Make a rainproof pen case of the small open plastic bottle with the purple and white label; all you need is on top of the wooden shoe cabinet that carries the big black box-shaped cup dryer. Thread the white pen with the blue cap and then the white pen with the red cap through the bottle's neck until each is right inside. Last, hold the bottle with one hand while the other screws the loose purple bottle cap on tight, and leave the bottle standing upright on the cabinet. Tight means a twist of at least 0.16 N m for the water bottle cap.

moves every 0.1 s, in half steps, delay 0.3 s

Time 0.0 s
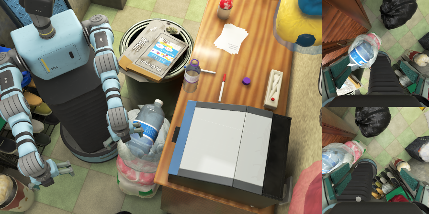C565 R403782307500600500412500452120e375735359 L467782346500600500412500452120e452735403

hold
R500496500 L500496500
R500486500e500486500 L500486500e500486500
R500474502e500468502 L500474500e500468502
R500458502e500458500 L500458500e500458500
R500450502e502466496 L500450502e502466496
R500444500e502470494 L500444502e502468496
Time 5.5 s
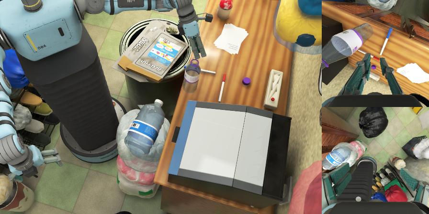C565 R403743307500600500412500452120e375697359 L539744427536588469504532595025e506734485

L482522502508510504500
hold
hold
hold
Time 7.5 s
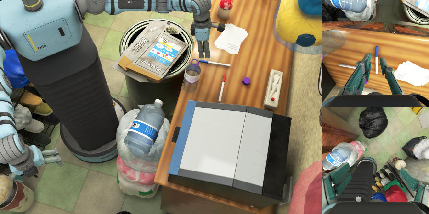C565 R404743307500600500412500452120e375697359 L550758438520596481519515597025e505737486

L502522500500500498500
L502534498500500498500
L502540498
L502540498500500498500
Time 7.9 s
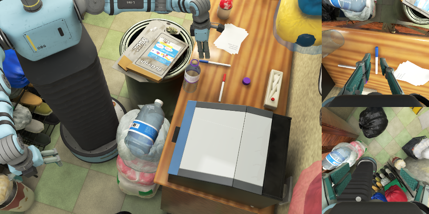C565 R403743307500600500412500452120e375697359 L550759437521596482519514597025e505737485

L502532498
L502522498
L500514498
hold
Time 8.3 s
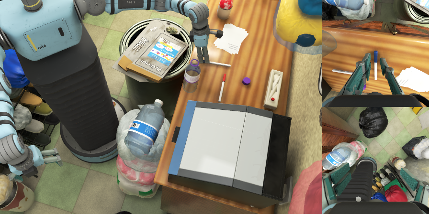C565 R403743307500600500412500452120e375697359 L550767437522596482519513597025e504738489

hold
hold
L500500500500500500493
hold
hold
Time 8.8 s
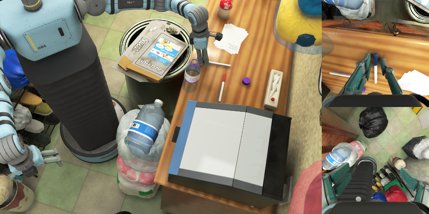C565 R403743307500600500412500452120e375697359 L550770436522596482519514597025e504738491

hold
L500500500500500500482
hold
hold
